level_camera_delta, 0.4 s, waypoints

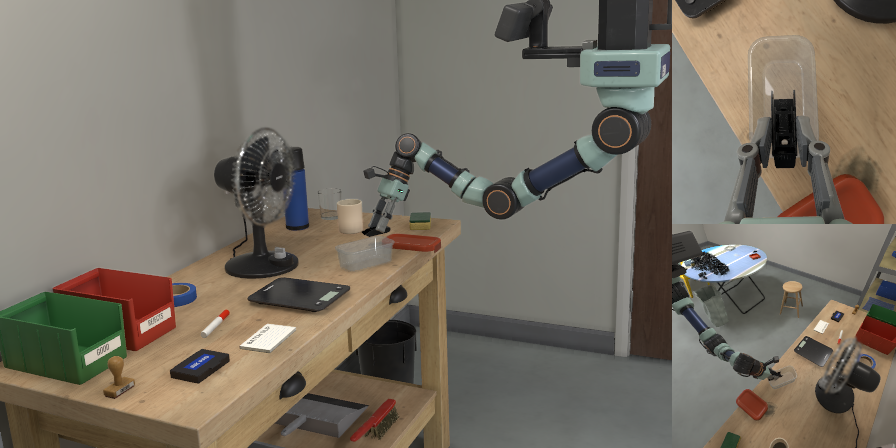R 76 647 2195, -44 86 -27, -52 0 86, 25. Base. Camera 1574, -2 28 96, 100 6 0

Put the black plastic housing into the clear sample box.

R466555477501499500490 B500500500
